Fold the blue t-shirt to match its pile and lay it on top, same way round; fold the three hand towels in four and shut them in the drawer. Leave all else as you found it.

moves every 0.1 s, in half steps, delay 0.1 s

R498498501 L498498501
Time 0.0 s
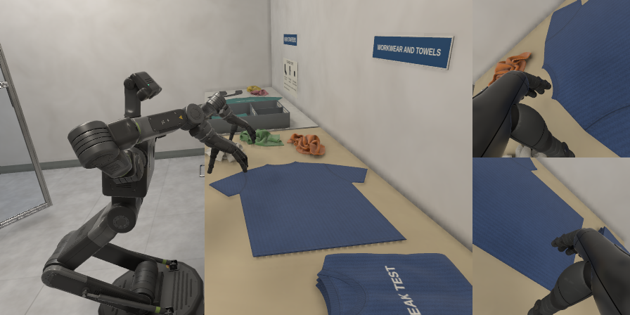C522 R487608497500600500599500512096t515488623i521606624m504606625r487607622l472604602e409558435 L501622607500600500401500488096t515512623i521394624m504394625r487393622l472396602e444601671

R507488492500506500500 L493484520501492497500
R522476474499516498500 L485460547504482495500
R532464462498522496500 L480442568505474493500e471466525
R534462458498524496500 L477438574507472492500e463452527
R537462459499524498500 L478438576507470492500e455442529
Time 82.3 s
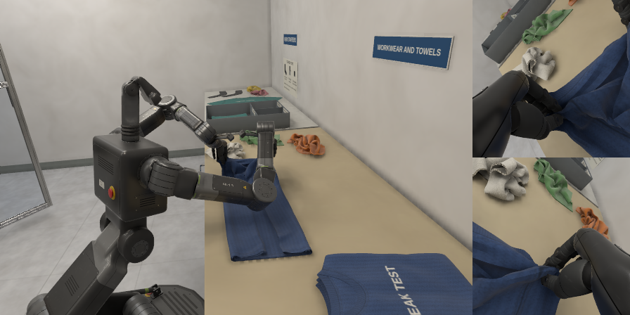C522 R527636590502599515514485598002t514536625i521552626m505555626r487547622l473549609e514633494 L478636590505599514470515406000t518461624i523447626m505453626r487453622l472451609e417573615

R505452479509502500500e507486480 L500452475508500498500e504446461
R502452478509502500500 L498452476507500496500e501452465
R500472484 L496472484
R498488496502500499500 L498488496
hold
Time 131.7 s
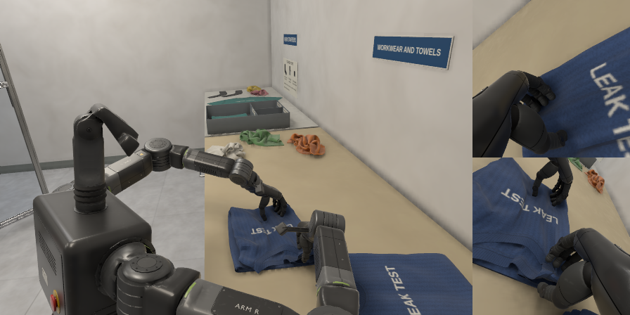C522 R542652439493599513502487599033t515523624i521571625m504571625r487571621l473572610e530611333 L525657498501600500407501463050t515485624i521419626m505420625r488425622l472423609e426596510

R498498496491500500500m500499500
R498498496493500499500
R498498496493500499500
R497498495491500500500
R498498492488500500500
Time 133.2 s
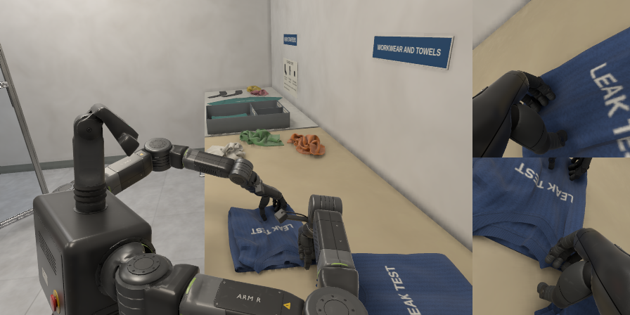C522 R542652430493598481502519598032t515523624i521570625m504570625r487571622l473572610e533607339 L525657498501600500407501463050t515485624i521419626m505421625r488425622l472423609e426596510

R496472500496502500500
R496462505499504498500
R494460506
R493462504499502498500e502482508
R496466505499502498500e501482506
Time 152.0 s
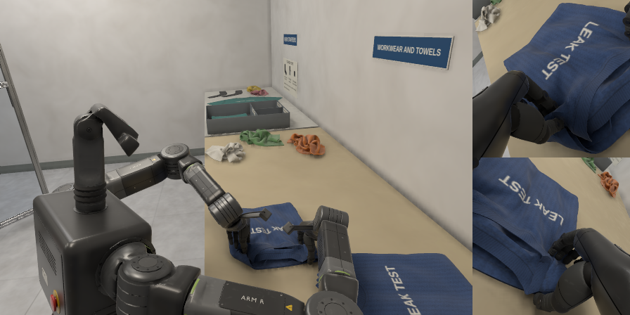C522 R546658447496599510491490599060t515509624i521583625m505584625r488584621l473584609e533615344 L499654452505600499483500402003t517468625i522450625m505449625r487453622l472451609e446595490

R498502505500500500500t500505500i500496500m500495500r499495500l500496500
R498502505501500502500t500505500i500495500m500495500r499495500l500496500
R497502506503500501500i500495500m500496500r500495500l500495500
R497502506t500504500i500495500m500495500r500495500
R497502506502500499500t500505500i500494500r500495500l500496500
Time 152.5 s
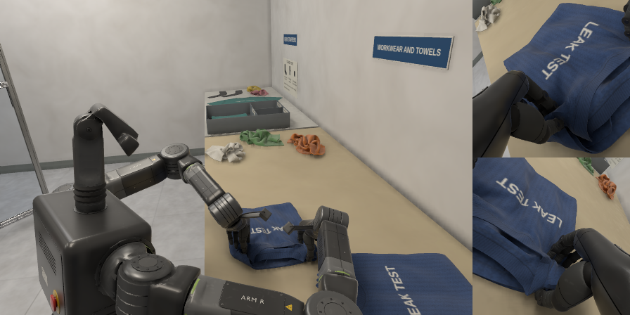C522 R546658449495599512491487599049t515514624i521577626m504578625r487576621l473576609e533616345 L499654452505600499483500402003t517468625i522450625m505449625r487453622l472451609e446595490

R497502506503500501500i500494500m500496501r500495500l500495500
R497502506504500500500t500505500i500494500m500496501r500495500
R497502506504500500500t500505500i500494499m500496500r500495500l500495500
R497504506504500500500t500505500i500493500m500495500r500495500l500495500
R497504506504500500500t500505500i500494500m500495500r500495500l500495500
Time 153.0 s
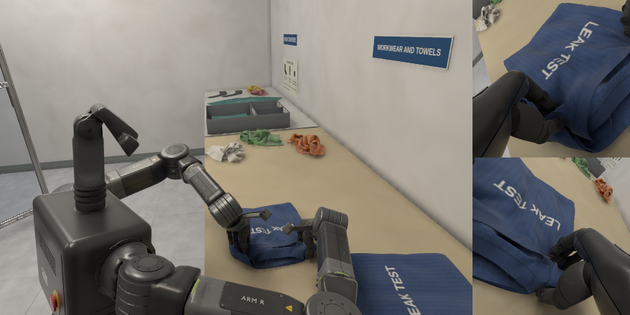C522 R546658451495599516491484598037t515519624i521570625m504572625r487568621l473569609e533617345 L499654452505600499483500402003t517468625i522450625m505449625r487453622l472451609e446595490

R497504506505500502500t500505500i500494500m500495500r500495500l500495500
R497504506507500501500t500506500i500493500m500495500r500495500l500495500
R497504506507500501500t500506500i500493500m500495500r500495500l500495500
R497504506505500502500t500506500i500493499m499495500r500495500l500495500
R497504506t500506500i500491499m499495500r500495500l500495500
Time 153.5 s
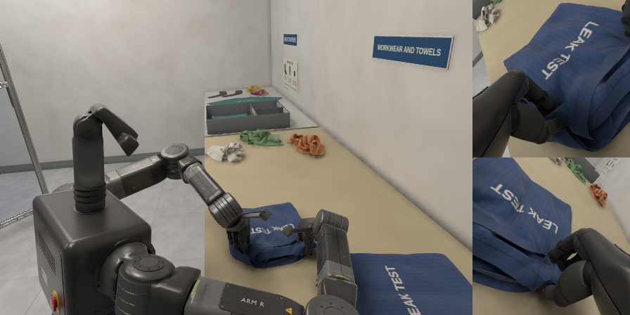C522 R545658452495598521491479597024t515525625i521562626m505564625r487561621l473561609e533618344 L499654452505600499483500402003t517468625i522450625m505449625r487453622l472451609e446595490

R497504506502500499500t500507500i500492499m500495500r500495500l500495500
R497502506t500507499i500493499m500495500r500495500l500495500
R497502506t500505499i500493499m500495500r500495500l500495500
Rt500502499i500497499m500494500r500495500l500495500
R496504505m500494499r500494500l500495500
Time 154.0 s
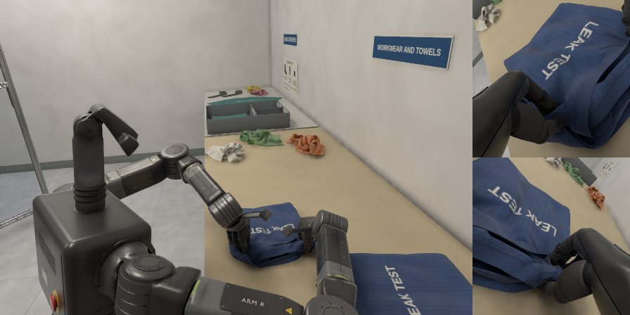C522 R545657454495597523491477597014t516528625i521556626m504558626r487553622l472553609e533618345 L499654452505600499483500402003t517468625i522450625m505449625r487453622l472451609e446595490

Rm500494499r500494500
R496504502t500509498i500495498m500497498r500498499l501500500
Rt501523493i499488496m500495497
Rt503535487i498483493m501492496
Rt503536485i498481492m501491496
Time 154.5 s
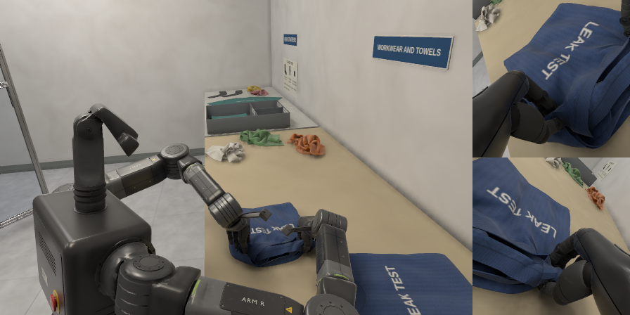C522 R545657455495597523491477597008t516531624i521554625m504555625r487550622l473550609e533618346 L499654452505600499483500402003t517468625i522450625m505449625r487453622l472451609e446595490

Ri499481491m501490496r501498500
Rt504533485i500479491r501497500l500499500
Rt503534485m500489496r501496499l500498500
Rt502534484i496479491m500489495
Rt503535484i498478490m500488495
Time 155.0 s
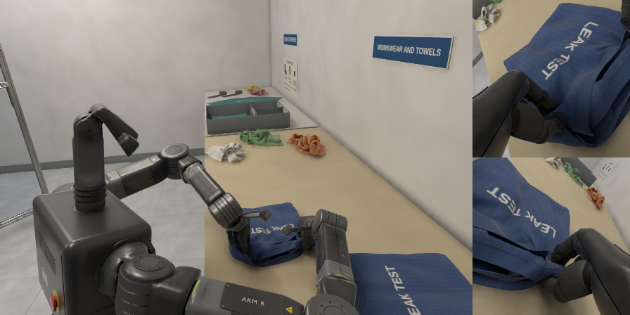C522 R545657455495597523491477597005t516534624i521554626m504554625r487550622l473549610e533618346 L499654452505600499483500402003t517468625i522450625m505449625r487453622l472451609e446595490

Ri498477490m501488495
hold
Ri498476490m502488495
Rt503537483
R497502499m501488494 L497496499
R498494501496502500500i497477489m501488494e503488505 L496490500502500499500
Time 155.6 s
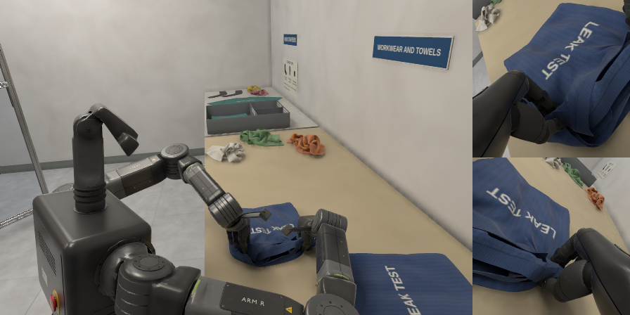C522 R545657455495597523491477597005t516532625i521552626m504552626r487550622l473549610e533618346 L499654452505600499483500402003t517468625i522450625m505449625r487453622l472451609e446595490

R499484503494502501500 L496482502504500498500
R500474504494502501500 L496478502506500499500
R498472505494502501500t503538482 L496478500506500499500
R498468505496502500500m500487494 L496478500
R497470506496502500500 L496478500504500500500
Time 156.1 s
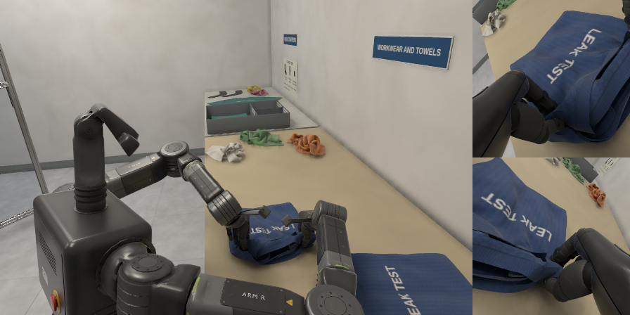C522 R545652455494598518493481598005t516532625i522552626m506552626r487549622l473549610e534615348 L499650452506600503483504402003t517468625i522450625m505449625r487453622l472451609e446592489

R497470506494502501500 L496478502504500500500
R498470505494502501500 L496478500506500499500
R498470505496502500500 L496478500
R497474504496502500500 L496482500504500498500
hold
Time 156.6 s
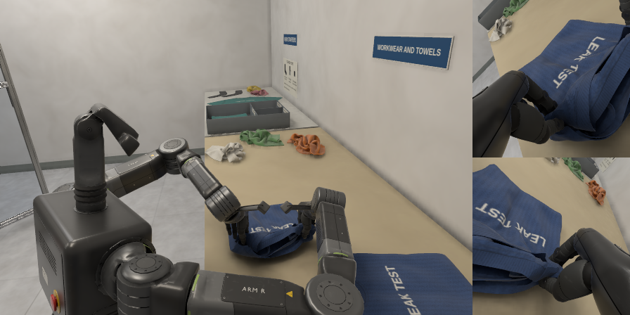C522 R545645457494599514495485599005t517532625i522552626m507552626r487549622l473549610e535611351 L499645453507600507483508402003t517468625i522450626m505449625r487453622l472451609e446589488

R498494501
hold
hold
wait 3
R498480508504500500500 L496480509504500500500
R495464516507500501500 L495464516511500499500
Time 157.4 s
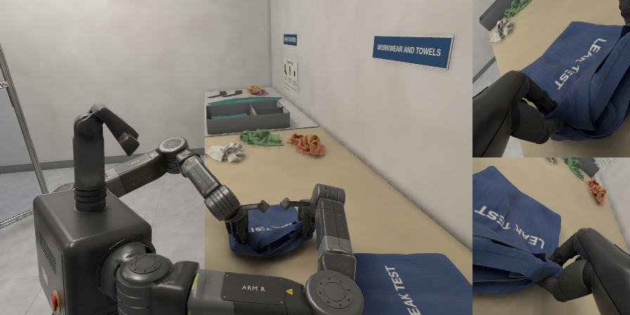C522 R546645457494599514495486599005t517532625i522552626m507552626r487549622l473549610e535611352 L499644453507599508483509402003t517468625i522450626m505449625r487453622l472451609e446588488

R494452522509500500500 L494454522512500498500e492464498
R494454522509500500500 L493456520512500498500e488460500
R496454523511500499500 L494456522512498498500e487460501
R495456521512500500500 L494456522512498498500i497522489e490462494
R495458521510500501500 L494458522512498498500e486458496
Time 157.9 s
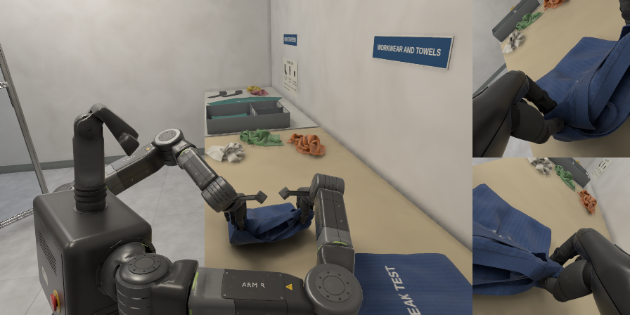C522 R545634463494597522495478597005t517532625i522552626m507552626r487549622l473549610e535609355 L498634458508598518484519403003t517468625i522450626m505448625r487453622l472451609e444579487

R497456520509500500500 L494456522512500498500e483458498
R495454521509500500500 L493454520511500499500e483456493
R495456521511500499500 L493456520511500499500e482460496
R495456521512500500500 L493458520512500498500e486466492
R495454521512500500500 L494456522512498498500e485466493
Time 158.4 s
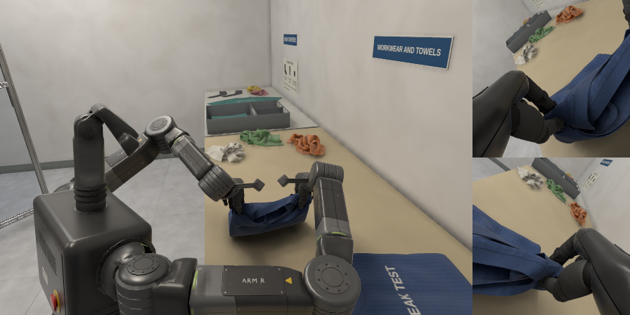C522 R545623468494595530495469595005t517533625i522552626m507552627r487549622l473549610e536607358 L497623464510596528484529406003t517467625i521449626m505448625r487453622l472451609e439568486

R495456521510500501500 L493456520512498498500e483466493
R495456521509500500500 L493454520511500496500e481466494
R495452521512500500500 L493454520512500498500e482466492
R494450519513500499500 L493452520512500498500e478458485
R494448519516500500500 L494450519514500497500e475450475
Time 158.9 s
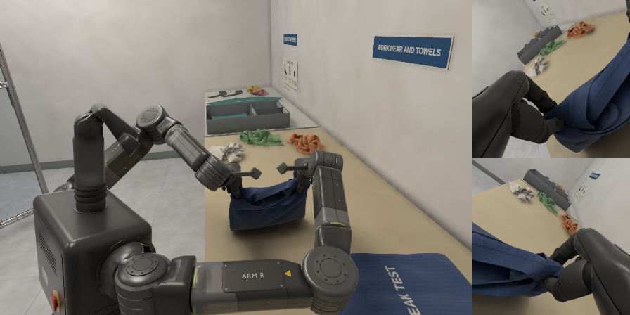C522 R544612474493592539496460592005t517533625i522552626m507552627r487549622l473549610e536604362 L496612470511592538486540409003t517467625i521449626m505448625r487453622l472451609e434559484

R493450517514500501500 L493450517514500497500e474450473
R493448517514500501500 L493450517514500497500m500511495e476458477
R493448520513500499500 L492450518514500497500e474460478
R493452520513500499500 L493450520515500499500e472460474
R494450519516500500500 L494448519515500499500e475464475
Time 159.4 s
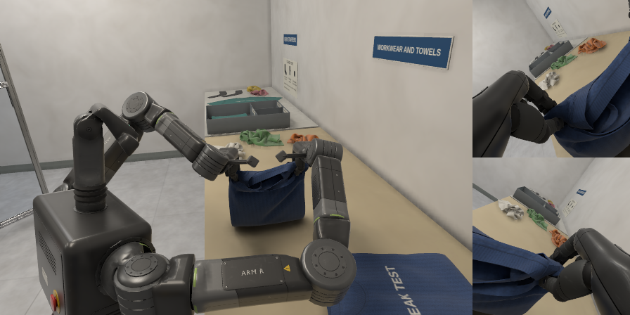C522 R543600479492586550496450586004t517533625i522552626m507552627r487549622l473549610e536602366 L495600475514586549487551415003t516467625i521449626m505448626r487453622l472451609e427547478

R496450518516500500500 L493450517514500497500e476468477
R494450519514500501500 L493450517514500497500e477474483
R493448520514500501500 L493450520514500497500e478480489
R493448520514500501500 L493450520514500497500e481484494
R493448520515500499500 L493450520514500497500e481484494
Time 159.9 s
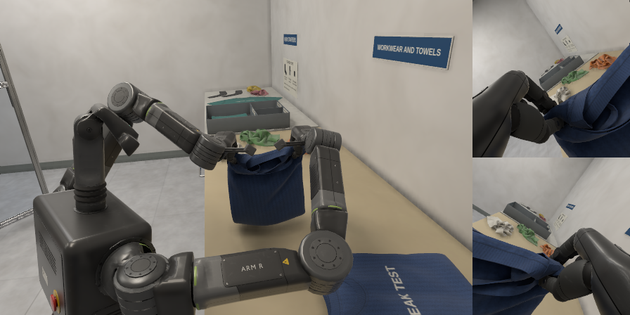C522 R543587484491579561496439579004t517533624i522553626m507552627r487549622l473549610e535600370 L494587480515579560487561422003t516466625i521449626m505447626r487453622l472451609e421540474

R493452515513502499500 L493452520512500498500
R492466502511510499500 L493466520510508497500
R488480491507516501500e502484471 L492480523508516498500e472500532
R486488483506520499500 L491488525506520499500e468504542
R486488483506520499500 L491488525505522497500e464502543
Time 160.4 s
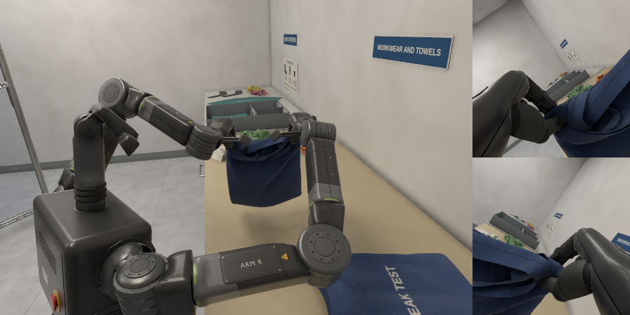C522 R541579486496573568502432573004t517533624i523553626m507552627r487549622l473549610e535597367 L493579486521573565484568429003t517466625i521449626m505447626r487453622l472451609e414539478

R484488484506520499500 L493488524505522497500e460500536
R486488483504520500500 L491490525504520498500
R486488483504520500500 L491490525504520498500
R486488483504522500500 L492486527505520497500
R484488484504520500500 L492488527505520497500e461516546
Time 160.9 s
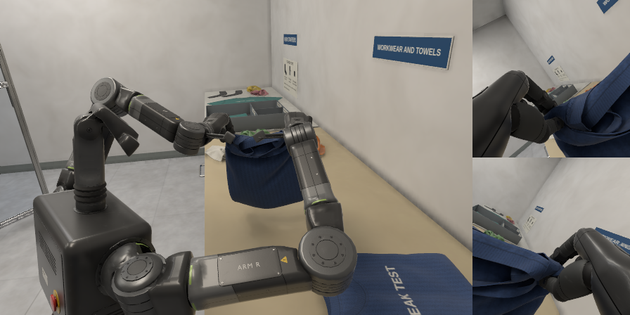C522 R539576481509570571514429569004t516533624i523553626m507552627r487549622l473549610e535593360 L493576492534570563472571436003t517466625i521449626m505447626r487453622l472451609e403539487

R484488484504520500500 L493490524505522497500e464528554
R483492482504522498500 L496494523504522498500e464528551
R480496484504524498500 L500496521504524498500
R477496483504524498500 L502496520503524496500
R476498481502524499500 L501500518501524497500
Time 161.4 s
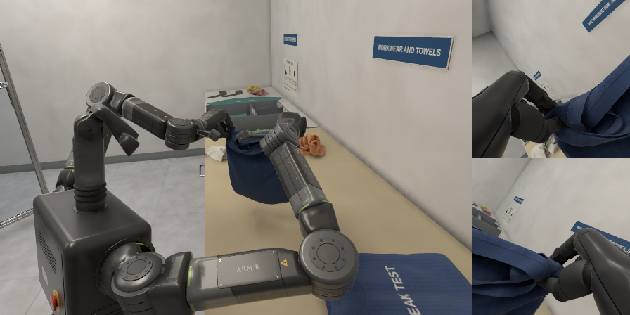C522 R536575477524567570526426562004t516533624i523553626m507553627r487549622l473549610e535594358 L493575498547567558462574445003t517466625i521449626m505448626r487453622l472451609e394545499

R476498481502524499500 L502498520502524499500
R477496483502524499500 L502496520504524498500
R477498483503524496500 L502498520503524496500
R477498483503524496500 L503500519501524497500
R477498483502524499500 L503498519501524497500e463528525
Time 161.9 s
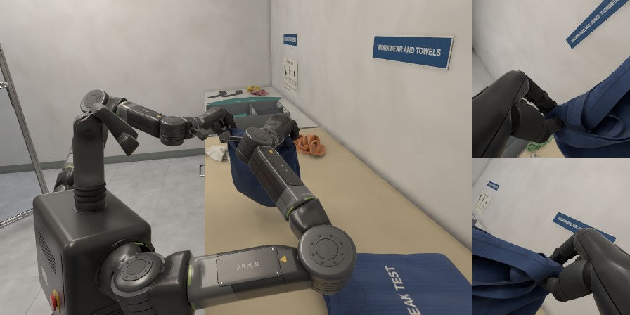C522 R531575472539565565537424554004t515533624i523552626m507553627r487549622l473549610e535592362 L495575503559565548453576455003t518466625i521449626m505448626r487453622l472451609e384553507

R479496482502522499500 L503496519504522498500
R486496487502514499500 L500496512504514498500
hold
hold
hold
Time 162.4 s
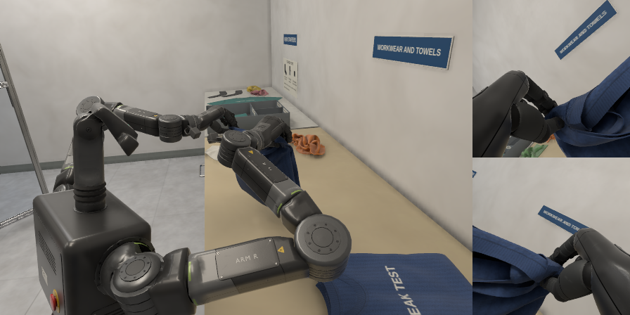C522 R528575470547564561543423547004t515533624i523552626m507553627r487549622l473549610e535591365 L495575506565564541448577463003t518466625i521449626m505448626r487453622l472451609e379556510

hold
R497498499
L499498498
hold
hold
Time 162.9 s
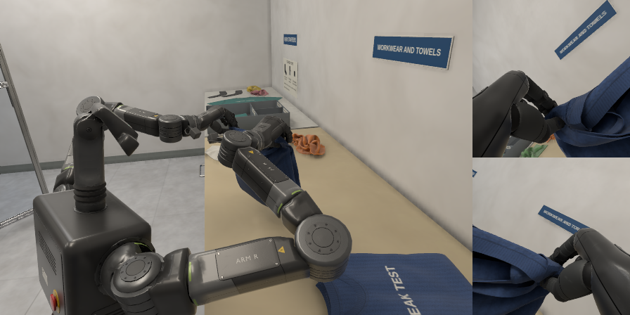C522 R528575470547564560543423548004t515533624i523552626m507553627r487549622l473549610e535591365 L496575505565564541448577463003t518466625i521449626m505448626r487453622l472451609e380556510

L499496498
hold
hold
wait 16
R497478499e496484502 L496478497
R497458499e496472500 L496458497
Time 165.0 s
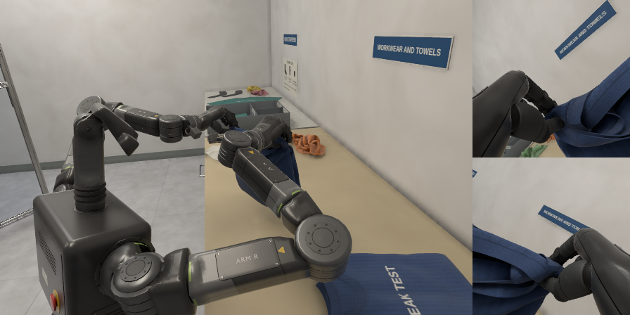C522 R528575470547564560543423548004t515533624i523552626m507553627r487549622l473549610e534590365 L496575505565564541448577463003t518466625i521449626m505448626r487453622l472451609e380556510

R496446497 L496446497
R496454497 L498452496
R499468498 L499468498e500500500
hold
R499496498 L498498501
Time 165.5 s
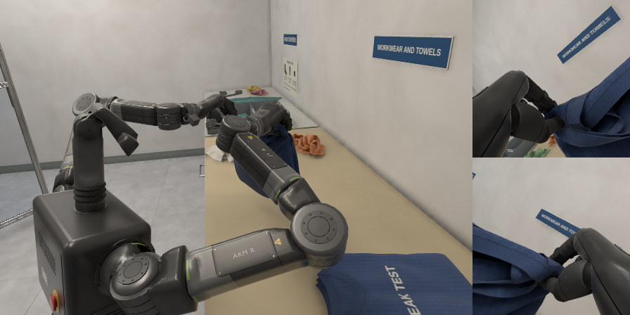C522 R528565470547564560543424548004t515533624i523552626m507553627r487549622l473549610e533585367 L496565505565564541448577463003t518466625i521449626m505448626r487453622l472451609e379554508

L497496499499500498500
hold
hold
hold
hold
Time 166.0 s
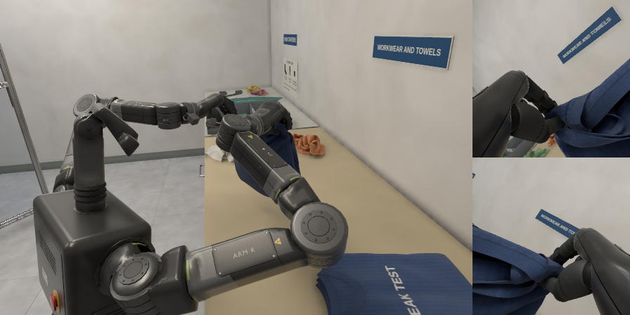C522 R528565470547564561543423548004t515533624i523552626m507553627r487549622l473549610e533585367 L496565505565564541449577462003t518466625i521449626m505448626r487453622l472451609e379554509

R501496497
hold
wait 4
B501500496
B502501486
B503502474
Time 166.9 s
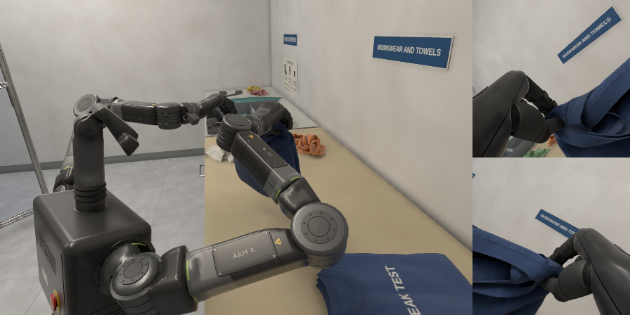C522 R529565469548564560543423547004t515533624i523552626m507553627r487549622l473549610e533585365 L497565505566564540448577463003t518466625i521449626m505448626r487453622l472451609e380554509

B504503462
L499498498 B506504452
B508505442
B509506433
B509506427
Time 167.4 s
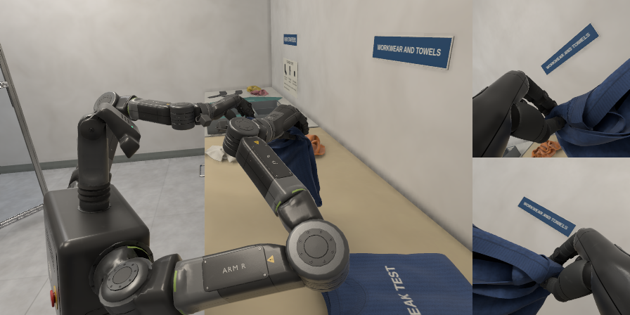C522 R541565451557564552551423540004t515533624i523552626m507553627r487550622l473549610e527585346 L515565492571564529443577471003t519466625i521449626m505448626r487453622l472451609e403554515

B510506421
B511506417
B511507416
B511507417
B511506420
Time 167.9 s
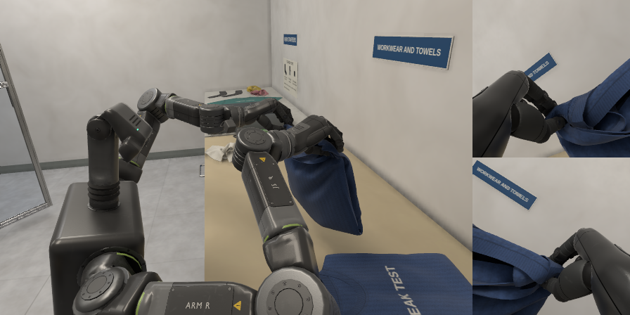C522 R554565416569564534560423524004t514533624i523552626m507553627r487550622l473549610e511585319 L541565462577564508437577489002t519466625i521449626m505449626r487453622l472451609e441554516

B510506424
B509505429
B508505436
B507504446
B505504456
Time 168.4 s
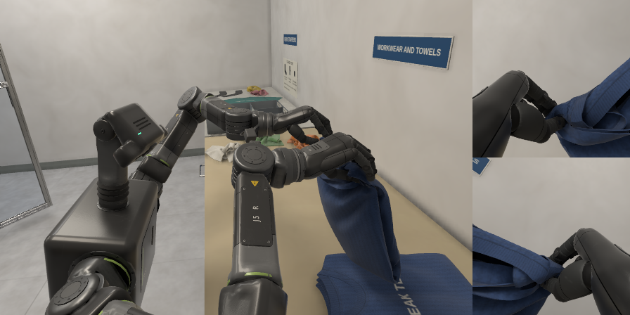C522 R558565383575564515564423508004t514533624i523552626m507553627r487550622l473549610e493585300 L556565431576564489436577505002t520466625i521449626m505449626r487453622l472451609e471554509

B504503467
B503502479
B502501491
hold
hold
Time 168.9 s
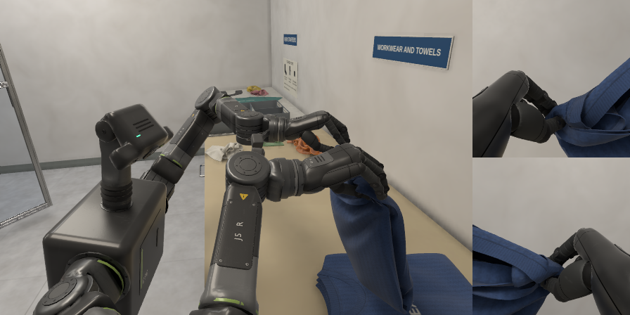C522 R557565372576564509564423503004t514533624i523552626m507553627r487550622l473549610e487585296 L559565420575564482437577510002t520466625i521449626m505449626r487453622l472451609e479554506

hold
hold
hold
hold
hold
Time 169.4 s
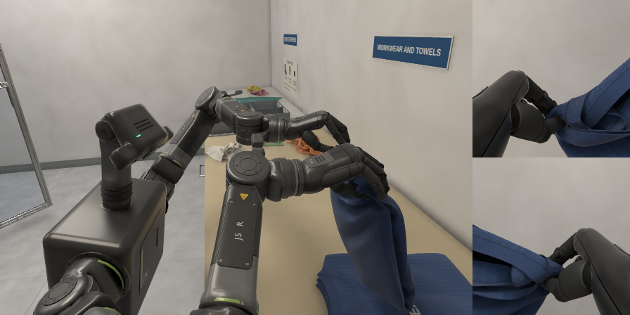C522 R557565372576564509564423503004t514533624i523552626m507553627r487550622l473549609e487585296 L559565420575564482437577510002t520466625i521449626m505449626r487453622l472451609e479554506

hold
hold
R520498498 L520498498
R544500497 L544500497
R559502495 L559502495
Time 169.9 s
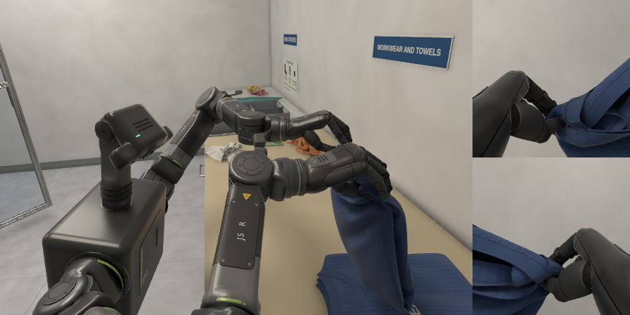C522 R561565371576564509564423503004t514533624i523552626m507553627r487550622l473549609e488585297 L563565420575564482437577510002t520466625i521449626m505449626r487453622l472451609e482555504

R557502496 L560502497e522504479
R555500497 L555498497
R553498496 L553498496
R553498496e513504516 L553500496
R556500494e515502519 L555500497
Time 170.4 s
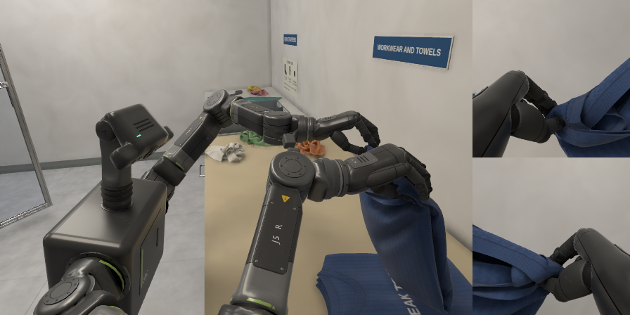C522 R576566370576564509564424503004t514533624i523552626m507553627r487550622l473549609e492587301 L579566419575564482437577510002t520466625i521449626m505449626r487453622l472451609e488557499

R557500496e516504521 L557500496
R555500497e517504523 L557500496
R555500497e514502522 L554498495
R554500495 L553500496
R553500496 L553498496
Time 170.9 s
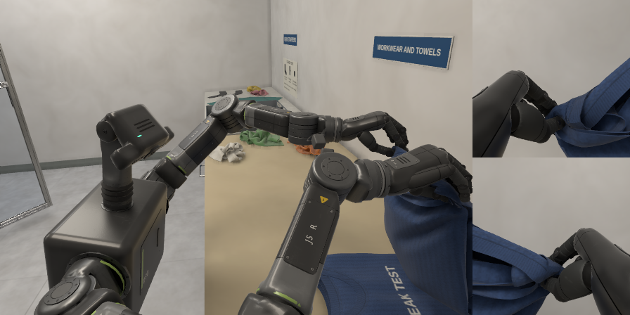C522 R591566370576564509565424503004t514533624i523552626m507553627r487550622l473549609e496587307 L594566418575564482437577510002t520466625i521449626m505449626r487453622l472451609e494559492

R554500495 L555500497500500500500
R555500497 L557500496e525510459
R553498496 L554500495e523510458
R544500497 L544502497
R533502498501500497500 L534504500501500497500
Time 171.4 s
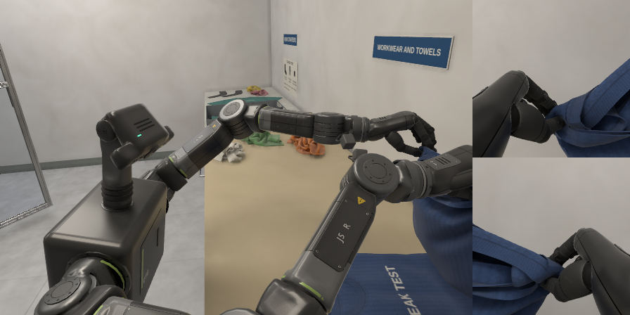C522 R606567368576565509565424503004t514533624i523552626m507553627r487550622l473549609e500588314 L608568416574564482436576510002t520466625i521449626m505449626r487453622l472451609e500562483

R529504498500500496500 L528502501
R527504499 L527504499498500496500
R529504498 L529504498498500496500
R529504498501500497500 L529506498
R529506498 L529502498501500497500
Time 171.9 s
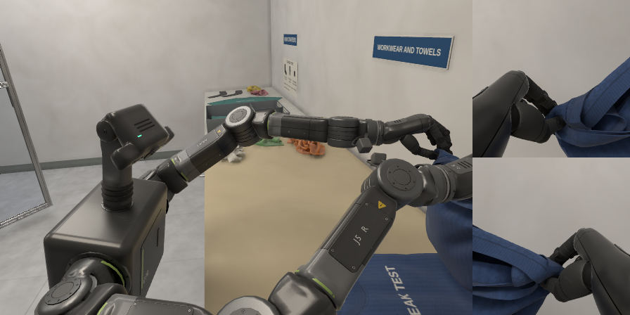C522 R614569368577563509563422503004t514533624i523552626m507553627r487550622l473549609e502589319 L616569416576563482438578510002t520466625i521449626m505449626r487453622l472451609e504566478

R527504499500500496500 L527504499
R527502499 L527504499498500496500
R526504497e508496527 L525506500e514516467
R515512499e507500517 L515512499
R504520500501500502500e504508507 L504518500501500502500
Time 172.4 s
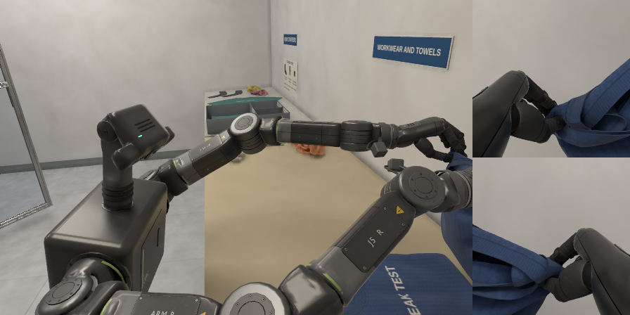C522 R621572368578562509562421503004t514533624i523552626m507553627r487550622l473549609e504589325 L624572416576562482439579510002t520466625i521449626m505449626r487453622l472451609e507569472

R496526500e504514498 L498524501
R496524500499500503500 L496526502501500502500
R497526499499502503500 L496528502501500502500
R496526502500500504500 L496524500502500504500
R487528501499500507500 L488528502502500508500
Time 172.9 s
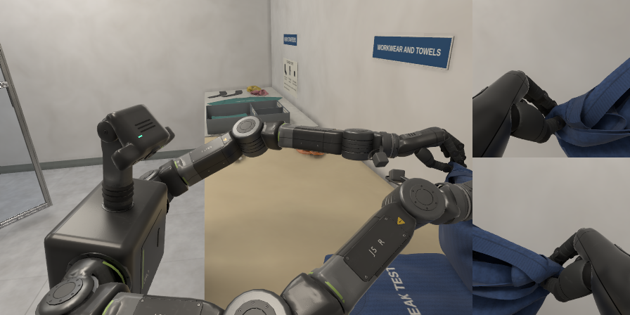C522 R621579368576564509564423503004t514533624i523552626m507553627r487550622l473549609e504592323 L624579416575564482437577511002t520466625i521449626m505449626r487453622l472451609e508572473

R476528502500500512500 L476530502502500512500
R471530502501500513500 L470530503502500512500
R470530503499500514500 L469530501502500512500
R471530502499500514500 L471530502501500515500
R473530501499500514500 L473530501501500515500e493486504
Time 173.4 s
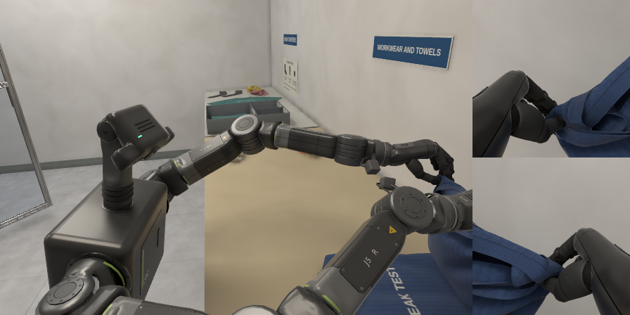C522 R615587368569572508572431503004t514533624i523552626m507553627r487550622l473549609e503594318 L618587416567572483429569512002t520466625i521449626m505449625r487453622l472451609e506571478

R474530503501500513500 L473530501503500514500e492490507
R471528502501500513500 L471530502503500514500e495494507
R471532502499500514500 L471532502503500514500e498500508
R471530502499500514500 L472530504502500512500e498496505
R471530502500500516500 L471530502503500514500e495496507
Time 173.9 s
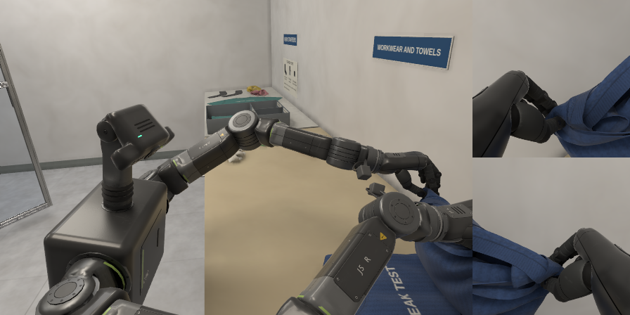C522 R608596368560580508580440504004t514533624i522552626m507553627r487550622l473549609e501596315 L611596416558580485421560513002t520466625i521449626m505449625r487453622l472451609e504568480

R471526502500500516500 L470528503502500517500
R470526503500500516500 L469528501502500517500
R470528503500500516500 L470528503501500515500
R471528502500500516500 L470528500503500514500
R471528502500498516500 L471528502504500516500
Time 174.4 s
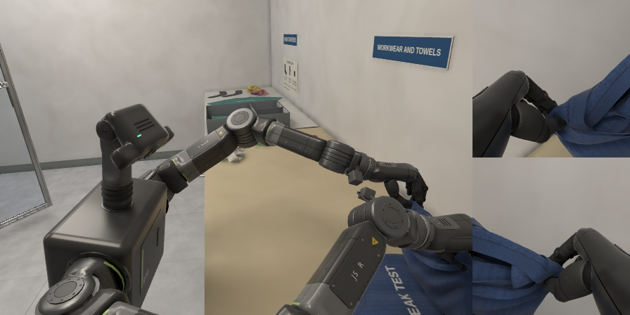C522 R601604369548587508587452503004t514533624i522552626m507553627r487550622l473549609e500597312 L604604417547587487414549514002t520467625i521449626m505450625r487453622l472451609e503568483

R471526502500500516500e497496495 L470528500504500516500
R470528503498500517500 L470526503502500517500
R470526503497500515500 L470528503502500517500
R471526502499500514500 L472526504501500515500e498498501
R482516501500500509500 L482518501
